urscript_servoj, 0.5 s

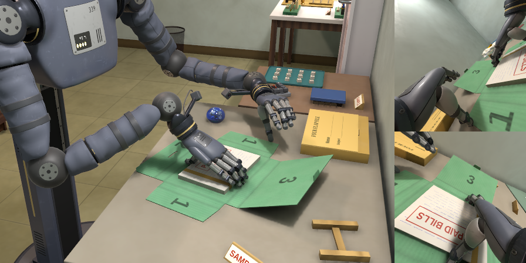R joints 18 5 -51 105 -8 -81 59, 466 51 759, 4 21 -98, 100 -5 3, 96, tips 15 -36 106, 22 130 107, 4 131 108, -13 131 104, -30 124 85. L joints 4 37 -6 91 113 -42 -83, 551 242 817, 52 -48 -71, -44 56 -70, 96, tips 11 16 121, 21 -106 124, 4 -106 125, -12 -107 122, -28 -102 103. Torso joints 654. Base. Camera 925 -851 1392, -44 78 -45, 87 50 0
servoj([0.3177, 0.0943, -0.8870, 1.8384, -0.1378, -1.4197, 1.0356]) # right
rq_move(0) # right
set_thumb([0.015, -0.036, 0.106]) # right
set_index([0.022, 0.130, 0.107]) # right
set_middle([0.004, 0.131, 0.108]) # right
set_ring([-0.013, 0.131, 0.104]) # right
set_little([-0.030, 0.124, 0.085]) # right
servoj([0.0657, 0.6459, -0.1037, 1.5969, 1.9749, -0.7367, -1.4528]) # left
rq_move(0) # left
set_thumb([0.011, 0.016, 0.121]) # left
set_index([0.021, -0.106, 0.124]) # left
set_middle([0.004, -0.106, 0.125]) # left
set_ring([-0.012, -0.107, 0.122]) # left
set_little([-0.028, -0.102, 0.103]) # left
set_torso([0.654])
set_base([0.000, 0.000, 0.0000])

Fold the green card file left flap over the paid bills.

servoj([0.3126, 0.0962, -0.8809, 1.8105, -0.1144, -1.4083, 1.0343]) # right
set_thumb([0.014, -0.034, 0.109]) # right
set_index([0.021, 0.130, 0.106]) # right
set_middle([0.002, 0.116, 0.116]) # right
set_little([-0.030, 0.125, 0.084]) # right
servoj([0.0790, 0.6725, -0.1208, 1.6439, 1.9541, -0.7098, -1.3607]) # left
rq_move(12) # left
set_thumb([0.025, 0.006, 0.125]) # left
set_ring([-0.013, -0.107, 0.121]) # left
set_little([-0.028, -0.104, 0.102]) # left
set_base([0.000, 0.000, -0.0002])
